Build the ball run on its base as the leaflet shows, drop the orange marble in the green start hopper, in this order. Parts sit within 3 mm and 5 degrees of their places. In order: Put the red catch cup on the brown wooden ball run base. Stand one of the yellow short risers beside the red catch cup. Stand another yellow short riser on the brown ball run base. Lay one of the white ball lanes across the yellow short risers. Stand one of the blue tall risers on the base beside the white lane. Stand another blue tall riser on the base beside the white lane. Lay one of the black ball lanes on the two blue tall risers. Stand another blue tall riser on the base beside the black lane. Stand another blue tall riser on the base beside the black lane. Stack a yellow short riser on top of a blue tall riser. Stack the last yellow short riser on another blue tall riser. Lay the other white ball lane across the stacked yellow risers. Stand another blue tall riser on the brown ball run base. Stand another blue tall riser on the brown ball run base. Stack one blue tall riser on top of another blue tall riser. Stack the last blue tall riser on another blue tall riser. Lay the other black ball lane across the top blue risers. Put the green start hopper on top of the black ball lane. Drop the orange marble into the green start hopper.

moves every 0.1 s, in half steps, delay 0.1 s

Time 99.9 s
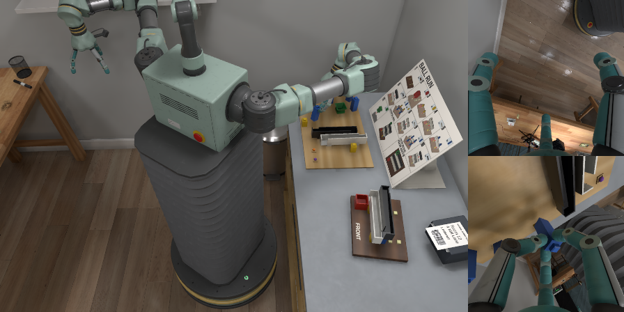C550 R570765531458586470430449451013t500494645i517509646m485508646e589690482 L340724566500600500581500442142t500582647i571459647m429459647e401674596

R556464383501520494500
R559474378501522494500
R557476377501522494500
R557476377499522496500
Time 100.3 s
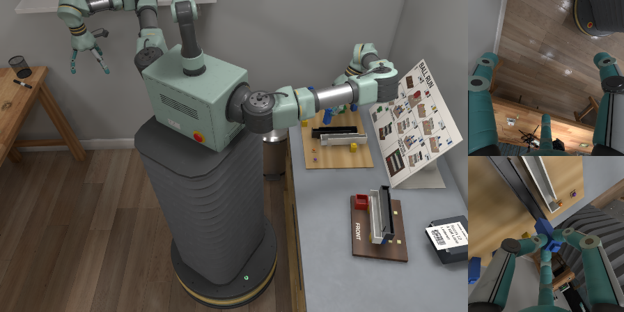C550 R579757513459588476423452459013t500494645i517509646m485509646e596684460 L340724566500600500581500442142t500582647i571459647m429459647e401674596

R557476377498522494500
R558476379499522496500
R558476379501522494500
R557478377501522494500
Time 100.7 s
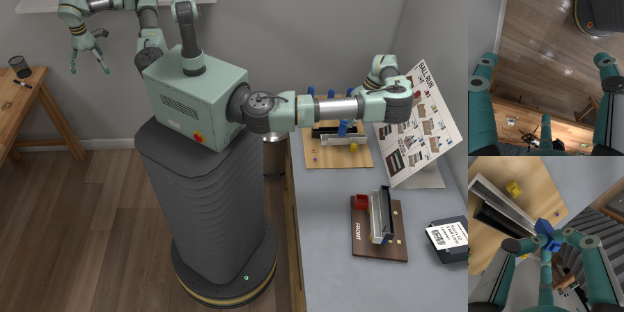C550 R591753490458589483415455471013t500494645i517509646m485509646e596682431 L340724566500600500581500442142t500582647i571459647m429459647e401674596

R557478377501522494500t500508496i483494491m517495491
R555478378499522496500t500505497i482494491m518495491
R556476380500522497500
R556476380500522497500t500505498
